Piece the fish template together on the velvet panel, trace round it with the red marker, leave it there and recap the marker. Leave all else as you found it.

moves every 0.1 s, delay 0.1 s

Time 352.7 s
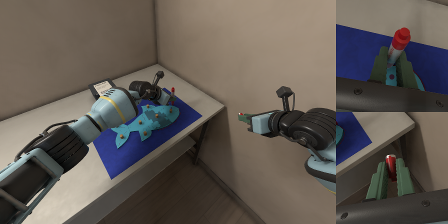C545 R570591336481565573597499525014e623590241 L507611386561562549563500422014e432572293 E500546

L487502502
L486502502
L486502501
L486502500
L486502500
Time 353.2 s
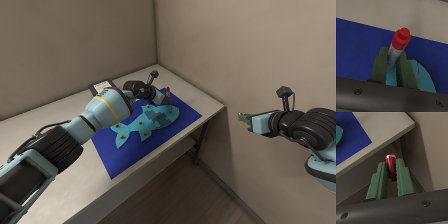C545 R570591336481565573597499525014e623590241 L501611387561562549563500422014e427573293 E500546

L486502500
L487502499
L487502498
L487502498
L487502498
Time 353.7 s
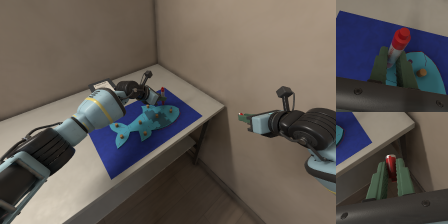C545 R570591336481565573597499525014e623590241 L494611386561562549563500422014e422573291 E500546

L488502497
L489502497
L490502498
L490502498
L490502497
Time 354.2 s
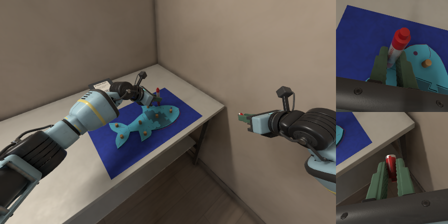C545 R570591336481565573597499525014e623590241 L489611385561562549563500422014e417574290 E500546

L492502498
L494502499
L495502501
L494502503
L493502504
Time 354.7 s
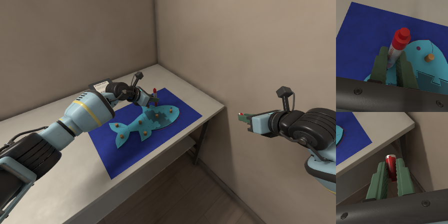C545 R570591336481565573597499525014e622590241 L485611384561562549563500422014e415574289 E500546

L492502505
L491502505
L490502505
L490502504
L490502503
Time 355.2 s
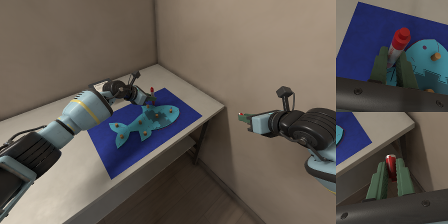C545 R570591336481565573597499525014e622590241 L482611386562562549562500422014e415574290 E500546

L490502502
L489502501
L488502500
L488502500
L488502499
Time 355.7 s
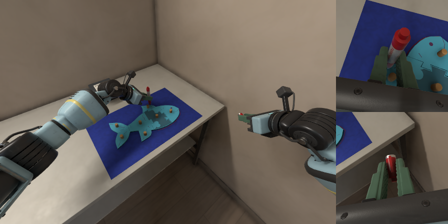C545 R570591336481565573597499525014e623590241 L476611387561562549563500422014e412574289 E500546

L487502498
L486502497
L484502497
L484502497
L486502497
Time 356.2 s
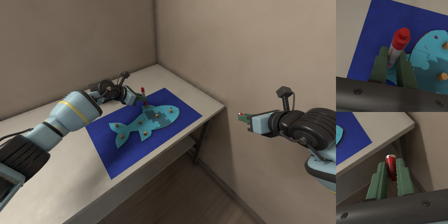C545 R570591336481565573597499525014e622590241 L470611386562561549563500422014e407574287 E500546

L489502498
L492502499
L495502499
L496502498
hold
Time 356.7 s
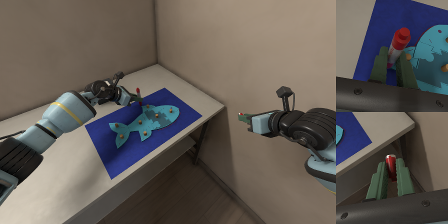C545 R570592336481565573597499525014e622590241 L465611385561562549563500422014e404574285 E500546

hold
hold
L500502498
L500502496
L502502495
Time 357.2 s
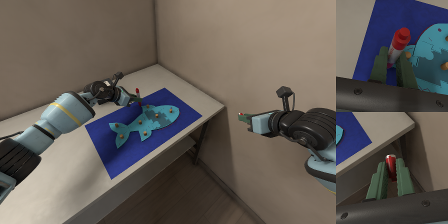C545 R570591336481565573597499525014e623590241 L465611384561562549563500422014e403575285 E500546

L503502494
L505502493
L505502491
L505502490
L504502490
